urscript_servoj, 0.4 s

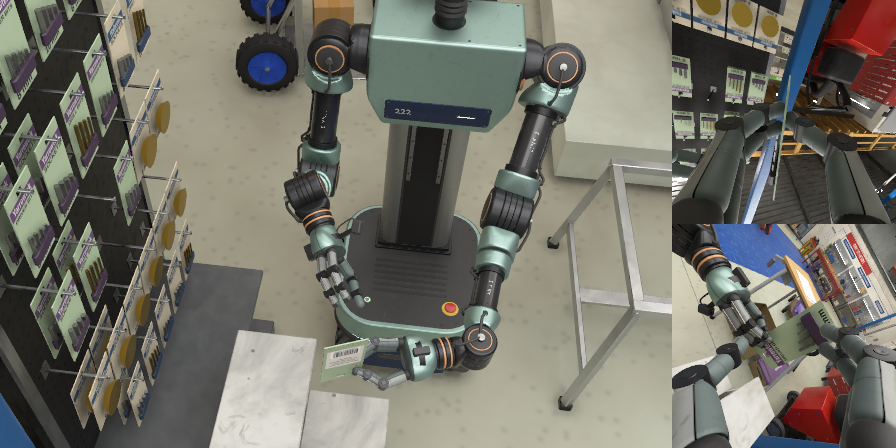R joints 9 4 126 32 -68 14, 589 -138 558, 82 47 -32, 51 -36 79, 77, tips 0 -48 146, 12 46 147, -12 46 147. L joints 39 -12 45 -96 63 7, 674 -106 462, 32 -95 1, 92 31 -23, 0, tips 0 7 144, 12 -5 146, -12 -7 146. Torso joints 507. Camera 1422 -76 1741, -65 -7 -76, -13 99 2
servoj([0.1600, 0.0621, 2.2025, 0.5657, -1.1870, 0.2463]) # right
rq_move(99) # right
set_thumb([0.000, -0.048, 0.146]) # right
set_index([0.012, 0.046, 0.147]) # right
set_middle([-0.012, 0.046, 0.147]) # right
servoj([0.6827, -0.2172, 0.7898, -1.6837, 1.0987, 0.1306]) # left
rq_move(255) # left
set_thumb([0.000, 0.007, 0.144]) # left
set_index([0.012, -0.005, 0.146]) # left
set_middle([-0.012, -0.007, 0.146]) # left
set_torso([0.507])

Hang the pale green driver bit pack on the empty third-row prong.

servoj([0.4516, 0.0349, 2.0964, 0.4661, -1.5023, 0.5890]) # right
set_thumb([0.000, -0.048, 0.145]) # right
set_index([0.012, 0.047, 0.147]) # right
set_middle([-0.012, 0.047, 0.147]) # right
servoj([0.6898, -0.2181, 0.7565, -1.6367, 1.0907, 0.3910]) # left
set_thumb([0.000, -0.011, 0.134]) # left
set_index([0.012, 0.009, 0.139]) # left
set_middle([-0.012, 0.007, 0.139]) # left
